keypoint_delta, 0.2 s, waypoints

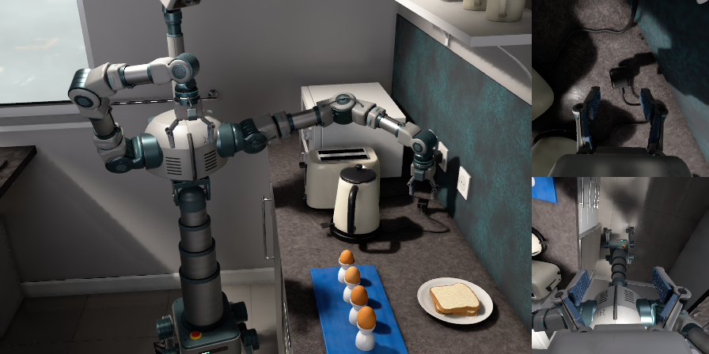R -230 603 1429, 0 100 0, -96 0 -29, 96. L 520 946 1723, 11 98 17, 84 0 -54, 64. Base. Camera 1028, -2 45 89, 100 4 0

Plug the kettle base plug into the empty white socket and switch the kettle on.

R500500500500500500500500500 L508490511484504477483504476 B500500500
